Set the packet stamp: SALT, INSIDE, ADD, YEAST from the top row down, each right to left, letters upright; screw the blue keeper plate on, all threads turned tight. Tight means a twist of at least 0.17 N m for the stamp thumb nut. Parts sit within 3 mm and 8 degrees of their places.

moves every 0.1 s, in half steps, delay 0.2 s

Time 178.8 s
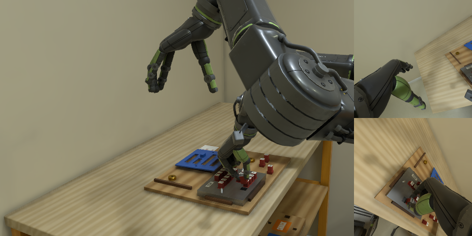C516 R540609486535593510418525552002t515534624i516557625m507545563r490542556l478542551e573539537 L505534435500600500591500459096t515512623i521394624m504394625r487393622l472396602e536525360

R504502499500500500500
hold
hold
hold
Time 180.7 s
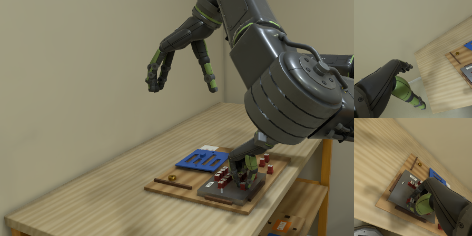C516 R541615487501600501417500556003t515533624i516557626m507545563r490543556l478542551e577543544 L504534436500600500591500459096t515512623i521394624m504394625r487393622l472396602e536525360

hold
Rt500499500i499504500m500500502r500500502l500499501
Rm500498504r500499504l500500503
R502496500m500499507l501498505
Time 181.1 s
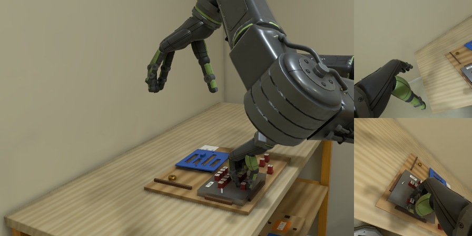C516 R541615487501600501417500556009t515529624i516561625m507545563r490542556l478542551e577543544 L505534435500600500591500459096t515512623i521394624m504394625r487393622l472396602e536525360

R502486500m500500504r500499506l500499503
R502474500m500500503l501498504
R504470501498500502500m500500502r500500504l500499504
R504472501l501499503
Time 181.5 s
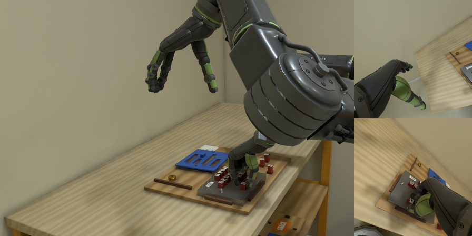C516 R541613487501600501417500556009t515529624i515564626m507544569r490540562l478540556e577542544 L505534435500600500591500459096t515512623i521394624m504394625r487393622l472396602e536525360

R502482502m499500502r500500502
Rm499500502l500500501
R502498502m500500502
Rm500500502
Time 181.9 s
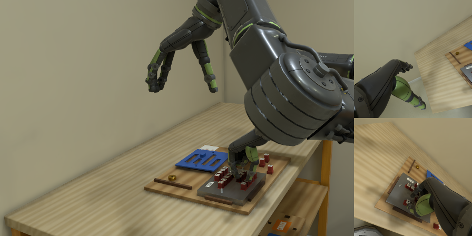C516 R541608487500600500417500556009t515530624i515564626m506543572r490540566l479539559e578540545 L505534435500600500591500459096t515512623i521394624m504394625r487393622l472396602e536525360

Rm500500502
hold
Rm500501501
R504498501
hold
R502498502
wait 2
Rt500499500i500502500m500500501
Rt500490502i500513502m499501510
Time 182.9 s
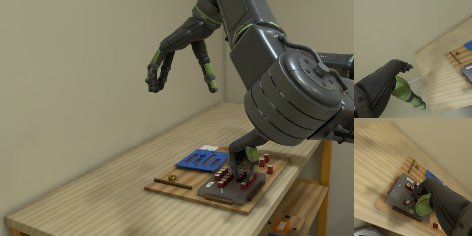C516 R541608487500600500417500556009t515530624i515564626m506544574r490540566l478539560e578540545 L505534435500600500591500459096t515512623i521394624m504394625r487393622l472396602e536525360

Rt500476502i502526502m498513534
Rt500465500i505534500m498542548
Rt500467497i505529497m500554540
Ri507518496m502549518
Rm502528502
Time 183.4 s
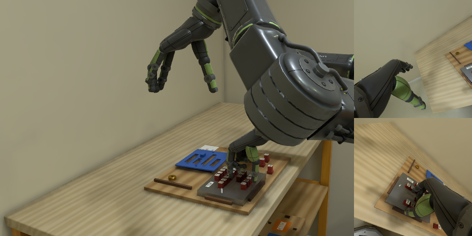C516 R541608487500600500417500556048t515509627i517588628m505555607r490540566l478539560e578540545 L505534435500600500591500459096t515512623i521394624m504394625r487393622l472396602e536525360

Rm501512499
Ri501503499
Rm500502500
hold
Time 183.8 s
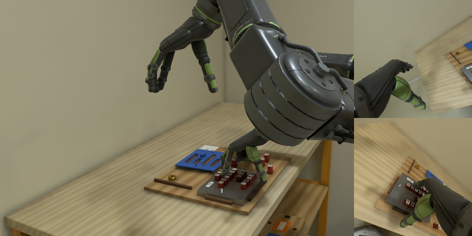C516 R541608487500600500417500556096t515488623i523602625m506605625r490540566l478539560e578540545 L505534435500600500591500459096t515512623i521394624m504394625r487393622l472396602e536525360

hold
R501498506t500513502i500492501m500492500
R498498514t500516502i500488501m500488500
R492498536500498502500t500515501i500490500m500488500
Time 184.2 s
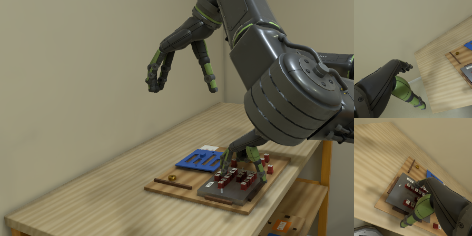C516 R541608487500600500417500556096t515490624i524602625m506605625r490540566l478539560e578540545 L505534435500600500591500459096t515512623i521394624m504394625r487393622l472396602e536525360

R484498558t500510499m500488500
R476498575501496504500t500509499i500495498m500488500e544490553
R474498586501494504500t500513500i500490500m500488500e553490558
R473498588501494504500t500513500i500488500m500488500e554496554
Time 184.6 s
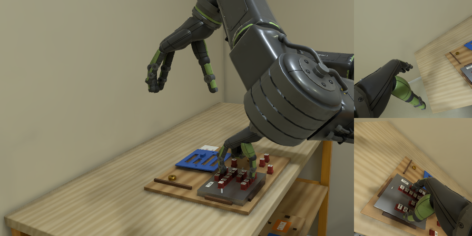C516 R538608496499600500416499555070t515506624i523592626m506591625r490540566l478539560e582539551 L505534435500600500591500459096t515512623i521394624m504394625r487393622l472396602e536525360

R473498588499496504500t500511500i500488500m500488500e555496549
R473498588499496504500t500509500i500488500m500488500
R473498590501494506500t500509500i500488500m500488500
R473498590501494506500i500490500m500495500
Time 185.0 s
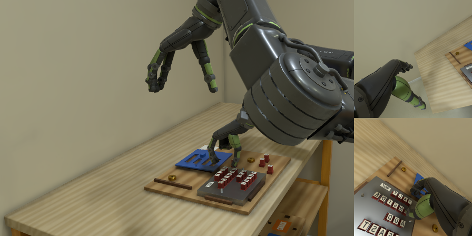C516 R532608516496600500414497551042t515520624i523578625m506576625r490540566l478539560e594538563 L505534435500600500591500459096t515512623i521394624m504394625r487393622l472396602e536525360

R473500590501496504500t500503500i500494500m500496500
R471498590501496504500i500499500e538500522
R473498588501494504500t500504499i500497499m500495499r500500499l501500499e534502519
R474496582501494506500t500502499m500499499r499500500l501500500e529504515
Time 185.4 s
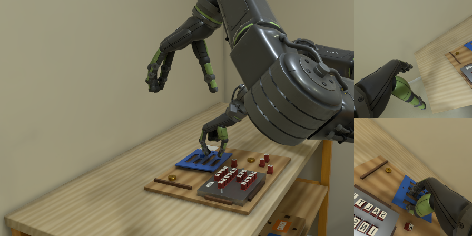C516 R525609536493600500412494548025t515527624i523567626m506567625r490540566l478539560e605539571 L505534436500600500591500459096t515512623i521394624m504394625r487393622l472396602e536525360

R478500573t500501500i500499500m501500500e518504509
R486508551500498502500m500502501r500500501
R491514530500498502500
R496516513
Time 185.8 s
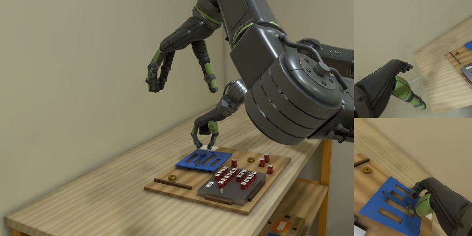C516 R519609554491600500411492544022t515528624i523565625m507566625r490540566l479539560e612540574 L505534436500600500591500459096t515512623i521394624m504394625r487393622l472396602e536525360

R500512502
R502506498
hold
hold
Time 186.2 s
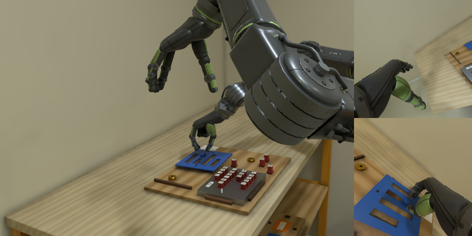C516 R518612556490600500410491544023t515528624i523566625m506566626r490540566l479539560e612541574 L505534436500600500591500459096t515512623i521394624m504394625r487393622l472396602e536525360

hold
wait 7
R502506498498500502500
R501514496t500501500m500498499
R502518498i500499500
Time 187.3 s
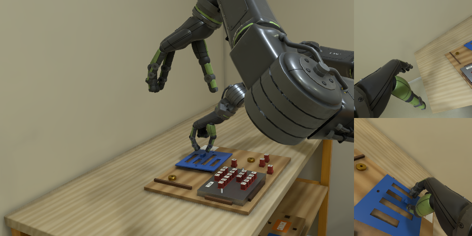C516 R518613555490599500410491544023t515528624i523566625m506566626r490540566l479539560e612542574 L505534436500600500591500459096t515512623i521394624m504394625r487393622l472396602e536525360

R500516500t500505500i500495500m500494500
R502510500
Rt500504500i500495500
Rt500504500i500495500m500494500
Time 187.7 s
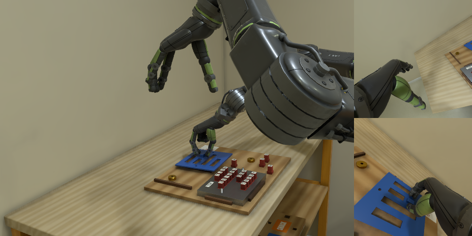C516 R518617555489599499411491544017t515530624i524563625m506563625r490540566l479539560e611544574 L505534436500600500591500459096t515512623i521394624m504394625r487393622l472396602e536525360

R502502500t500504500i500495500
Rt500504500
Rt501504498i500498499m500498498
Rt501512496i499495498m500494497r500500497l500500498
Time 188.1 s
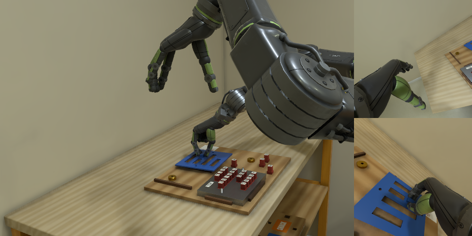C516 R518616555489599500411490544009t515533625i524558626m506558626r490540566l479539560e611544574 L505534436500600500591500459096t515512623i521394624m504394625r487393622l472396602e536525360

R502500500t502519493i498492496m499491495
R502494500t502519493i498491496l501500497
R502486500t502520492m499491495r500500497l501501497
R502468500
R502456500t502519493i499491497r500500497l500500498e506474501
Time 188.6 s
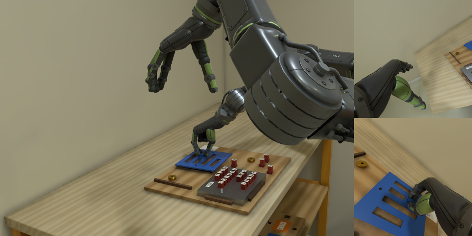C516 R518616555490599500411491544007t515535624i523557625m506557625r490540563l479539557e611544574 L505534436500600500591500459096t515512623i521394624m504394625r487393622l472396602e536525360

R503454495498494500500m500491496r500500497l500500498
R504460489500488500500
R507474481500474500500r500501497l500501498
R509490472500458500500
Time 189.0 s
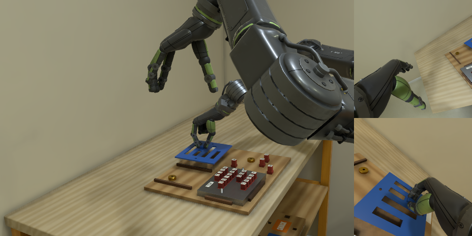C516 R518607554489599499409491540007t515535624i524557625m506557625r491540559l479540554e613539575 L505534436500600500591500459096t515512623i521394624m504394625r487393622l472396602e536525360

R512496465500448500500
R514498461500444500500r499501498l500501498e506488501
R516498461500442500500e500486498
R513496459500442500500
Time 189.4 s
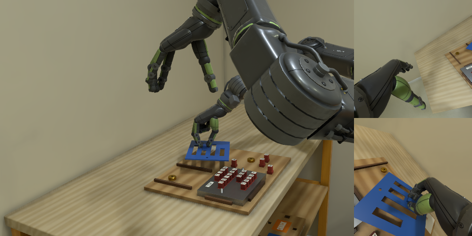C516 R520606548490599496401491510007t515535624i524557625m506557625r491541558l479540553e616538576 L505534436500600500591500459096t515512623i521394624m504394625r487393622l472396602e536525360

R513498459502440500500
R515498457502440500500r500502499l500501500
R515498459500440500500
R515498459500440500500
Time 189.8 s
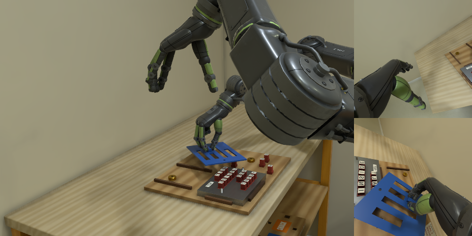C516 R523606539493600494406491466007t515535624i524557625m506557625r490542556l478541551e616537576 L505534436500600500591500459096t515512623i521394624m504394625r487393622l472396602e536525360

R515498457500440500500
R515496457500440502500
R513496457500440502500e462524482
R513498459500440500500e455514477
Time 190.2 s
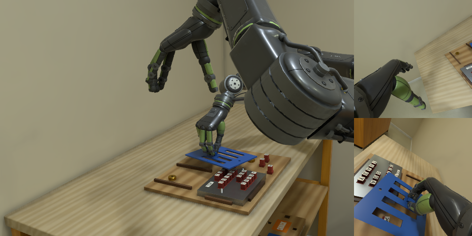C516 R526606529497600492431492429007t515535624i524557625m506557625r490543555l478542551e613546575 L505534436500600500591500459096t515512623i521394624m504394625r487393622l472396602e536525360

R513498459500440500500
R513498459500442502500
R515496457500442502500
R515498459500442500500
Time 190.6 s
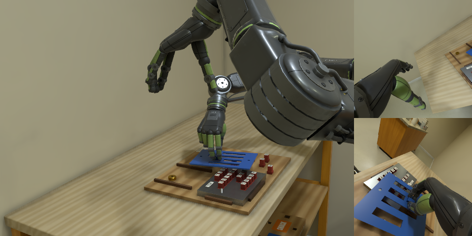C516 R528606520500600491469492405007t515535624i524557625m506557625r490543555l478542551e604550570 L505534436500600500591500459096t515512623i521394624m504394625r487393622l472396602e536525360

R513498459500440500500e446502457
R513498459500442502500e445498455
R513496459500442502500e449500452
R515498459500442500500t503519493i498490496e450504448
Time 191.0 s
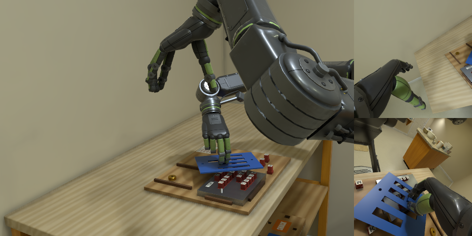C516 R531606511503600492514491401007t515535624i524557625m506557625r490543555l478542551e593552563 L505534436500600500591500459096t515512623i521394624m504394625r487393622l472396602e536525360

R515498459500442500500e454504445
R515498459500442502500e454500443
R513498459500442502500e457500440
R514498461500446500500e459500440
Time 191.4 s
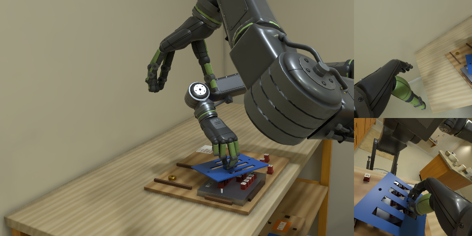C516 R534606501506600494560492420007t515535624i524557625m506557625r490543555l478542551e580552549 L505534435500600500591500459096t515512623i521394624m504394625r487393622l472396602e536525359

R513502469498456500500e471502452
R510506478500466500500e481502463
R506506487500480502500
R506508497500492500500
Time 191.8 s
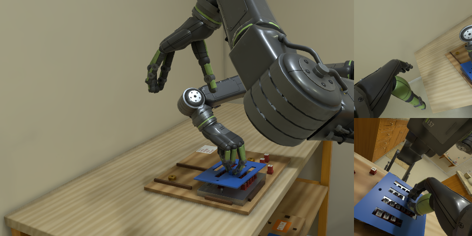C516 R536607494507600496582491443007t515535624i524557625m506557625r490543555l478542551e575552541 L505534435500600500591500459096t515512623i521394624m504394625r487393622l472396602e536525360

R504502501
hold
hold
hold
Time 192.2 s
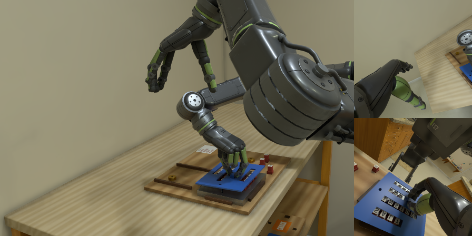C516 R536608493508600496586491449007t515535624i524557625m506557625r490543555l478542551e573553538 L505534435500600500591500459096t515512623i521394624m504394625r487393622l472396602e536525360

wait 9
R507498503502500502500
R511500502505500505500
R510500500
R508500501
R504502501
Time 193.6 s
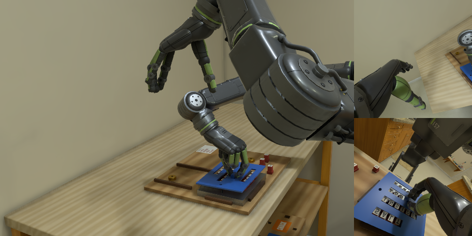C516 R537609493505600498586495448007t515535624i524557625m506557625r490543555l478542551e574552539 L505534435500600500591500459096t515512623i521394624m504394625r487393622l472396602e536525360

R502502502
R502502500
R502502500
hold
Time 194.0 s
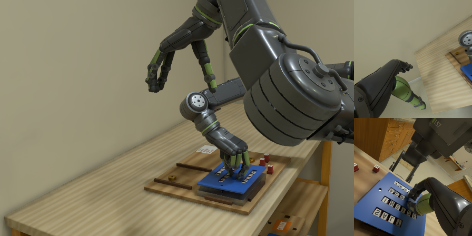C516 R537609493505600498585495448007t515535624i524557625m506557625r490543555l478542551e574553539 L505534435500600500591500459096t515512623i521394624m504394625r487393622l472396602e536525360

R504500501
hold
hold
R502496502
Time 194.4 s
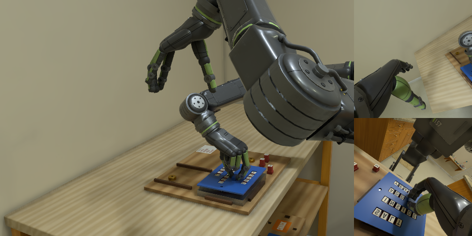C516 R537610493505600498586494448007t515535624i524557625m506557625r490543555l478542551e574553539 L505534435500600500591500459096t515512623i521394624m504394625r487393622l472396602e536525360

hold
hold
hold
R502500500
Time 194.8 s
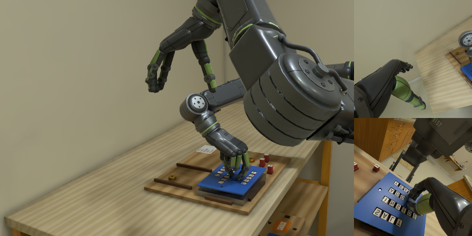C516 R537610493505600498585494448007t515535624i524557625m506557625r490543555l478542551e574553539 L505534435500600500591500459096t515512623i521394624m504394625r487393622l472396602e536525360

R502504500
R504506501
R504506501i497490496m500492497
R502506502
R502506502
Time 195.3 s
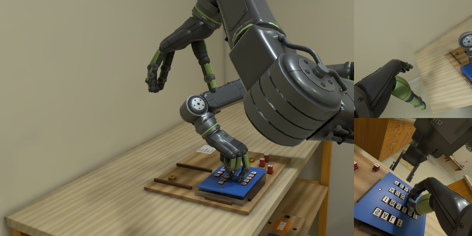C516 R537612493505600498585494448007t515535624i524557625m506557625r490543555l478542551e574554539 L505534435500600500591500459096t515512623i521394624m504394625r487393622l472396602e536525360

R502504502
R502502500
R504502499
hold
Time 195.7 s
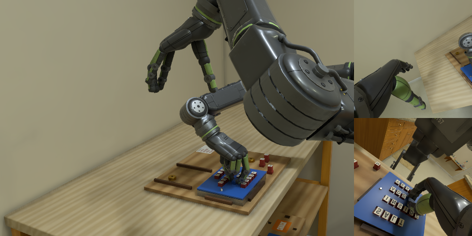C516 R537613493505600498586494448007t515535624i523557625m507557625r490543555l478542551e574555539 L505534435500600500591500459096t515512623i521394624m504394625r487393622l472396602e536525360

hold
R504498501t501515494i499492497m499494497
R504496501500502502500t500505498i500497499m500498499
R504484501t500499500i500501500m500501500
R502474502501500504500t500497500i500504500m500503500
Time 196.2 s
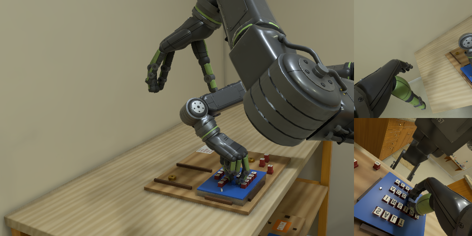C516 R537613493505600498585494448007t515535624i523557625m507557625r490543555l478542551e574555539 L505534435500600500591500459096t515512623i521394624m504394625r487393622l472396602e536525360

R502470500503500508500t500496500i500505500m500505500
R504470499504500510500i500504500e504472510
R504480501i500503500m500505500r500498504l501498502
Rl500499503
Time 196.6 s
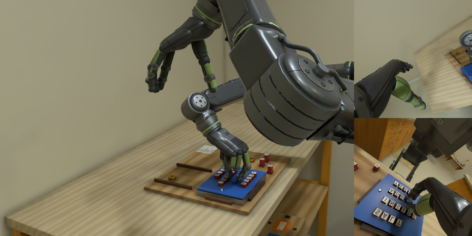C516 R537609493502600499585498448013t515532624i523560625m507560625r490543555l478542551e575553541 L505534435500600500591500459096t515512623i521394624m504394625r487393622l472396602e536525360

Ri500502500r500498507l501498505
Rr500500504l500499503
Rr500500503
Rt500495501i500506502m499496498r500500502l500500502
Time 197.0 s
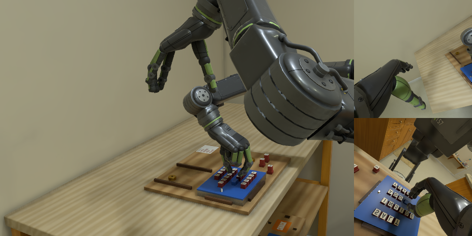C516 R537607493500600500585500448019t515530624i523563625m507564625r490541560l478541554e575550542 L505534435500600500591500459096t515512623i521394624m504394625r487393622l472396602e536525360

Rt500483503i498520503m498485486r500500502
Rt500469501i496532501m499478466r500500502
Rt501466499i496533498m500483459r500500502l500500501
Rt500473497i494523496m501495469l501499502
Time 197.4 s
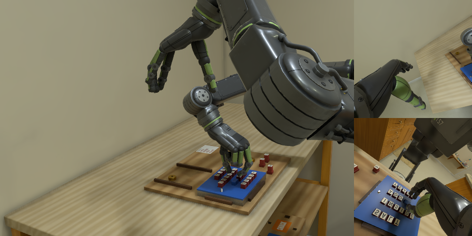C516 R537607493500600500585500448025t515525625i523571627m506559621r490541563l478540557e575550542 L505534435500600500591500459096t515512623i521394624m504394625r487393622l472396602e536525360

Rt500485497i495511497m501500484r500499501
Rm501499494r500499501
Rm500500495
Rt500506501i499495501
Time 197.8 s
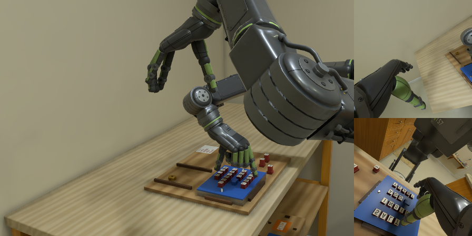C516 R537607493500600500585500448070t515490624i517605624m506544580r490541565l479539559e575550542 L505534435500600500591500459096t515512623i521394624m504394625r487393622l472396602e536525360

R505498503t500511501i500489501
R506498511t500514501i500486501
R513498526t500511498i500487495
R519498541t500511492i500487487
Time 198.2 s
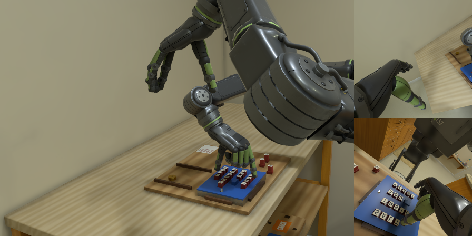C516 R537607494500600500585500448059t515496624i515597625m506544575r490540566l479539559e576550542 L505534435500600500591500459096t515512623i521394624m504394625r487393622l472396602e536525360

R524498557500502500500t501513484i501488483
R527498564t500510484i501490487
R530498568t501511489i501490494e534490545
R530498566t500503498i500501500
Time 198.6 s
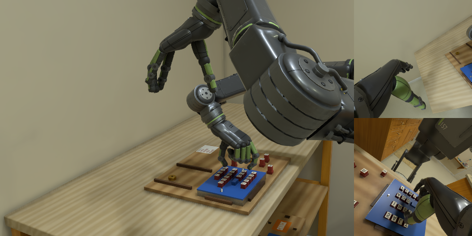C516 R541607504500600500585500447034t516513614i516579611m506544575r490540566l479539559e582550551 L505534435500600500591500459096t515512623i521394624m504394625r487393622l472396602e536525360

R528498566500502500500t500506498i500497498m500500498r500500498l500500499
R528498566t500504499i500497500m500500499r499500500l500500501
R530500566500502500500t501504499r500500501
R528498566t501502500m500500501r500500501l500500501e538492532
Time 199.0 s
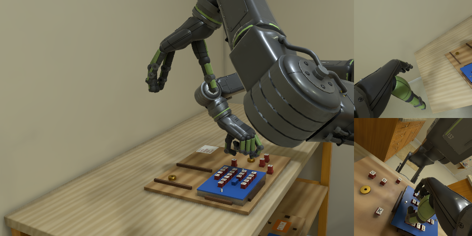C516 R547607517499600500584500447026t516518608i516576608m506544574r490540566l479539559e589549559 L505534435500600500591500459096t515512623i521394624m504394625r487393622l472396602e536526360

R528498566t500501499i500497499m501500500l500500499
R528498566t500506498i501493497m500500497r500500497l501500497
R527500560500502500500t500500499i500498500m500500501r500500499l501500500
R523502553t501500501i500502501m500500501r500500501l500500501
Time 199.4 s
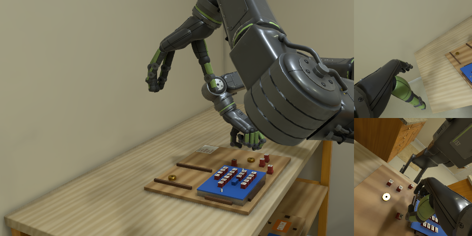C516 R552607531499600500584501446019t517523606i517570608m506544574r490540566l478539560e598548566 L505534436500600500591500459096t515512623i521394624m504394625r487393622l472396602e536525360

R517516538t500498501m500500502
R510530523t500499501r500500501
R506542509e498514498
R504548501e497518496
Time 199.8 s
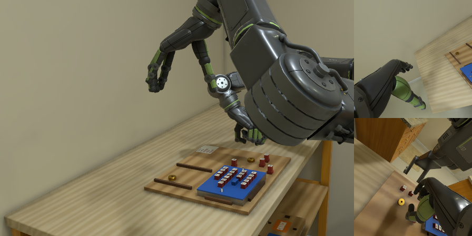C516 R557610543499600500583500445018t517524606i517570608m506544574r490540566l478539560e605551571 L505534436500600500591500459096t515512623i521394624m504394625r487393622l472396602e536525360

R502536498e497514496
R502520500
R502506500
hold
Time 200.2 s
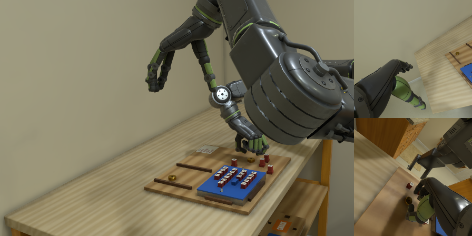C516 R558618544499600500583500445018t517523606i517570608m506544574r490540566l478539560e604553570 L505534436500600500591500459096t515512623i521394624m504394625r487393622l472396602e536525360

hold
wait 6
R502498498
hold
hold
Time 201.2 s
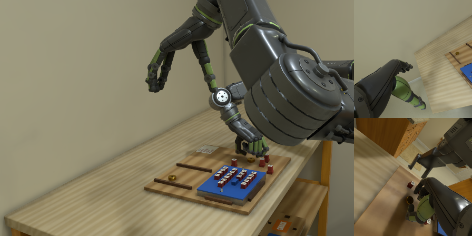C516 R558619544499600500583501445018t517523606i517570608m506544574r490540566l478539560e604553570 L505534436500600500591500459096t515512623i521394624m504394625r487393622l472396602e536525360

hold
R502500502
R504504501
R504508501
R504510501
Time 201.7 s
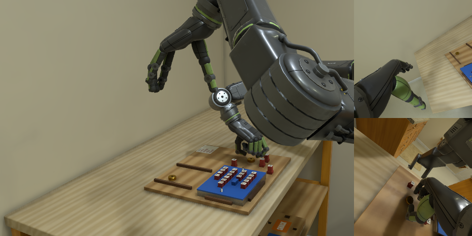C516 R558620544499600500584501445018t517523606i517570608m506544574r490540566l478539560e604554570 L505534436500600500591500459096t515512623i521394624m504394625r487393622l472396602e536525360

R502510502
R502510500
R502508500
R502506500
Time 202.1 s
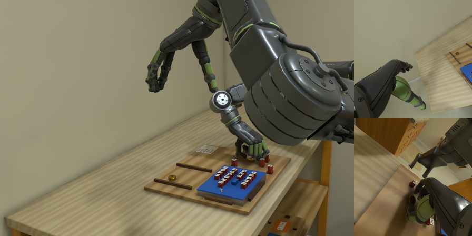C516 R558622544499600500584500445018t517523606i517570608m506544574r490540566l478539560e604555570 L505534436500600500591500459096t515512623i521394624m504394625r487393622l472396602e536525360

R502506500
R502506500
R502504500
R502506500
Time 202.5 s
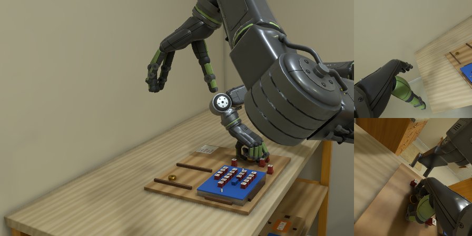C516 R558624544499600500584500445018t517523606i517570608m506544574r490540566l478539560e604556570 L505534436500600500591500459096t515512623i521394624m504394625r487393622l472396602e536525360

R502498500i499501501
hold
hold
hold
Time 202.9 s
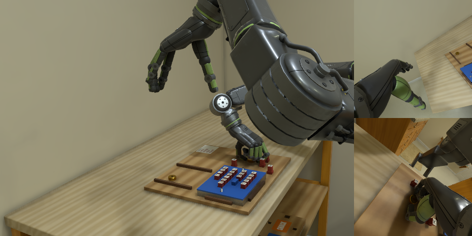C516 R558624544499600500584501445018t517523606i517570607m506544574r490540566l478539560e604556570 L505534435500600500591500459096t515512623i521394624m504394625r487393622l472396602e536525360

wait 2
R502496502498502502500t500502500i500499500
R502494502t500504499i500496499m500500498r500500498l501501498
Rt500506498i501494498m500500497r500500497
Rt501506498i501494498m500500497r500500497l501501497
